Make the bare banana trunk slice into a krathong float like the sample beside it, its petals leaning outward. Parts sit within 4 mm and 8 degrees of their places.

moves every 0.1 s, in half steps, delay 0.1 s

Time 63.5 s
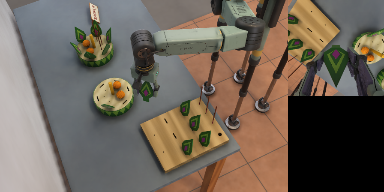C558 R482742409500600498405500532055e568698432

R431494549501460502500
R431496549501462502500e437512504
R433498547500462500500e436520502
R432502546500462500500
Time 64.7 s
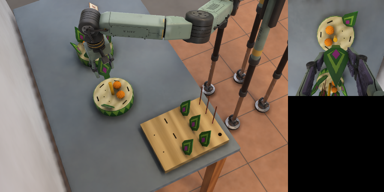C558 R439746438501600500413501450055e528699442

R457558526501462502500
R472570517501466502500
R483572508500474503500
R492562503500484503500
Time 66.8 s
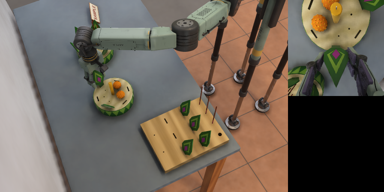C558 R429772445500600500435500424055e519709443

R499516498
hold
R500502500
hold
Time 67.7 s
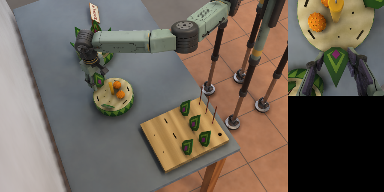C558 R429776445500600500435500424056e519711442

hold
hold
hold
R500482500
R500462500
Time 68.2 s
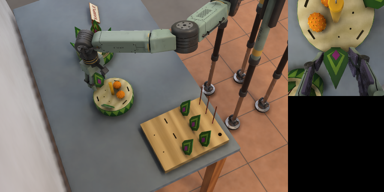C558 R429775445500600500435500424061e519711442

R500442500
R500436500
R502442499
R503448498500498500500
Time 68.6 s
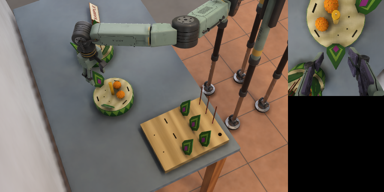C558 R429763445500600500435500424061e519706444

R513454490500496500500
R524452479500492500500
R543452461500484500500
R561448448500476500500
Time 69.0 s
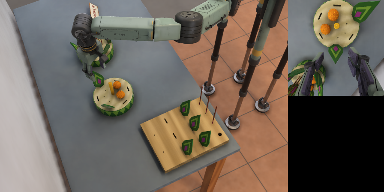C558 R433753442500600500438500421061e522701444

R576454435501472502500
R583460430501470502500
R584470429502468499500e574488475
R583476430502468499500e569508471
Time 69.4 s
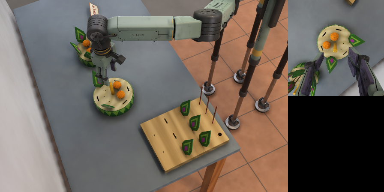C558 R449744428498600500456499410061e537695440

R586482428502470499500e573510473
R586484428500470500500e572500482
R589486425500470500500e573492489
R589492425500470500500
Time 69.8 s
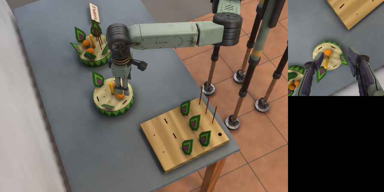C558 R467740413498600500477500403061e552695434

R589498425500468500500
R587500427500468500500
R586504428500470500500
R587508427500470500500
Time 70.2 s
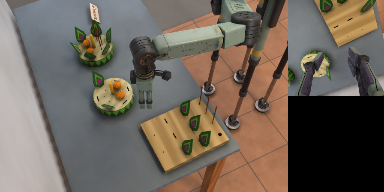C558 R486739397497600500500500400061e567694433

R586514428500470500500
R587518427500470500500
R584524429500470500500
R583532430500470500500
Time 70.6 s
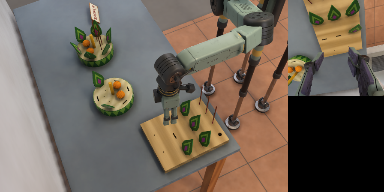C558 R504742382497600499522500402061e578696433

R573542438500472500500
R561548445498476501500
R545550460498484501500
R527546476499490498500
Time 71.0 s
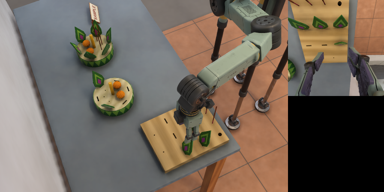C558 R518751369496600499540500408061e585700432

R511542489
R502536496
R499522498
hold
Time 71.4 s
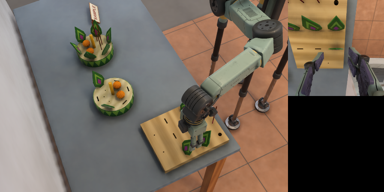C558 R521760367497600499543500410061e587704431

R500500500
hold
R500502500
R499514498
R499530498
R497550500e507526492
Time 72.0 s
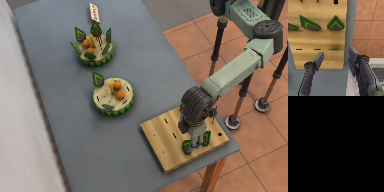C558 R521761367497600498543500410061e587705431

R497558500e508532491
R499552498
R499542498
R500532500
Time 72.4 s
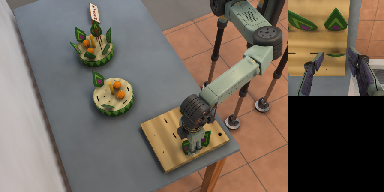C558 R520772367497600499543500410061e588710429

R500528500
R499524498
R499522498
R500514500
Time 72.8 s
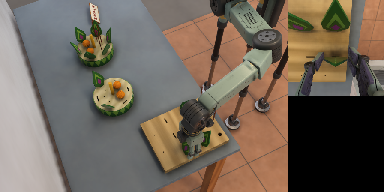C558 R520778367497600499543500410061e589713428

hold
R500500500
R500500500501500502494
hold
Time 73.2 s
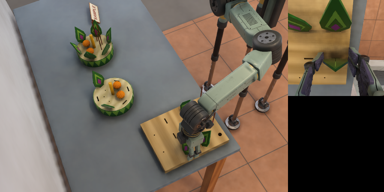C558 R520780367497600498543500410061e589714428

R500500500
hold
hold
hold
